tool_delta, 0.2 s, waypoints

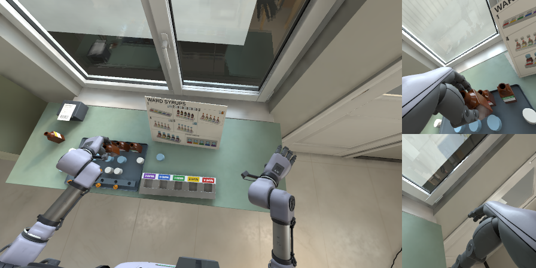R 325 671 142, 42 85 33, 49 -51 70, 96, tips 15 -12 123, 26 105 124, 5 106 125, -16 106 122, -40 102 103. L -458 729 204, -1 100 0, 24 0 -97, 36, tips 15 -21 124, 23 -73 125, 5 -72 125, -12 -42 56, -28 -40 51. Base. Camera 916, 0 93 36, 100 0 0

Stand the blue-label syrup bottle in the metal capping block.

R500500500501500500500 L588567519500501589486t503473492i499515496m500514495r500501500l500500500 B500500500
